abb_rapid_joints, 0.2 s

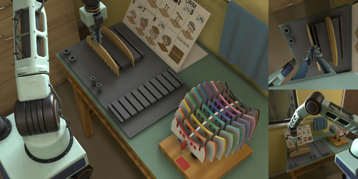R joints -63 55 -31 81 32 53 114, 454 403 108, 0 0 -100, 100 -1 0, 5. Torso joints 378. Base. Camera -65 -584 1195, 36 49 -80, 80 -60 -1
MoveAbsJ [-63.1,55.3,-31.5,80.5,32.2,53.5,113.9], vmax, fine, tool0;
g_MoveTo 5.3;
Set_torso [378.4];
Set_base [0.0,0.0,0.0];

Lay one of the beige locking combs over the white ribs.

MoveAbsJ [-63.5,53.5,-32.2,80.6,31.3,55.2,114.3], vmax, fine, tool0;
g_MoveTo 0.0;
